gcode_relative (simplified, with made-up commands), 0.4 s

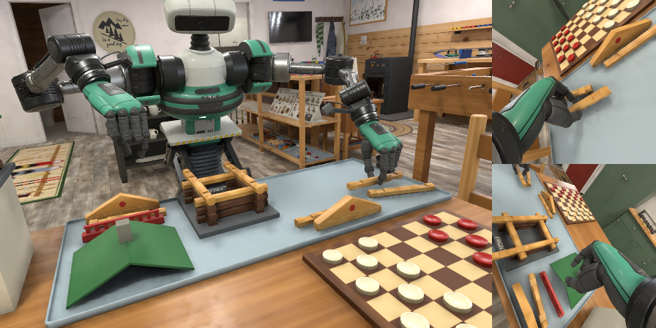R 574 -295 180, 0 0 -100, 82 57 0, 12, tips 15 28 125, 15 66 126, 6 43 74, -10 40 66, -22 39 59. L 661 250 36, 0 0 -100, -100 0 0, 5, tips 15 -32 124, 16 -61 126, 6 -44 70, -10 -40 62, -21 -39 56. Base. Camera 1216 -326 340, -88 36 -32, 40 91 -6

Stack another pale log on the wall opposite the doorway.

T1 G91 G1 X0.0 Y0.0 Z0.0 A0.0 B0.0 C0.0 S12.3
T2 G91 G1 X-9.4 Y-102.5 Z41.2 A-0.2 B-0.5 C0.0 S0.0
T2 M100 (middle) 0.1 -0.2 -3.6
T2 M100 (ring) 0.1 -0.9 -3.2
T2 M100 (little) -0.6 -0.6 -2.8
